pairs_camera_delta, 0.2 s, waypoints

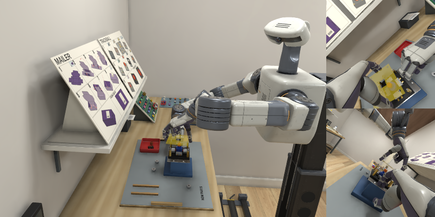R 79 182 1335, -6 96 -26, -4 -27 -96, 36, tips 15 21 125, 23 72 125, 6 73 125, -10 40 66, -21 39 60. L 67 136 1217, -2 93 36, 98 9 -17, 92, tips 15 8 124, 24 -98 125, 6 -99 125, -10 -42 56, -22 -41 51. Base. Camera 1579, 2 -93 -36

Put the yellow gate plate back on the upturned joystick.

R: position x=+0 y=+10 z=+5 rotation rx=+1.3 ry=+0.3 rz=-0.6 grip=-15 thumb thumb_x=+0 thumb_y=+0 thumb_z=+0 middle middle_x=+0 middle_y=-15 middle_z=-3 ring ring_x=+0 ring_y=+0 ring_z=+0 little little_x=+0 little_y=+0 little_z=+0 | L: position x=+6 y=+8 z=+10 rotation rx=+0.1 ry=-6.1 rz=-2.3 grip=-15 thumb thumb_x=+0 thumb_y=-11 thumb_z=+2 index index_x=-1 index_y=+6 index_z=+2 middle middle_x=+0 middle_y=+4 middle_z=+0 ring ring_x=+0 ring_y=+0 ring_z=+0 little little_x=+0 little_y=+0 little_z=+0 | base forward=+0 left=+0 turn_left=+0.0
